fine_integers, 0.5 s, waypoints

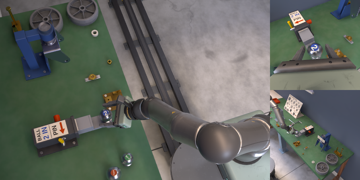R 517 -269 105, 71 -33 -62, -43 -90 0, 72. Base. Camera 600 132 1239, -19 -37 -91, -94 32 6
51661,-26870,10471,26085,-5847,12545,7207,0,0,0

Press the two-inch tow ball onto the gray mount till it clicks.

47081,-24626,16433,26093,-5842,12536,7207,1,2,0
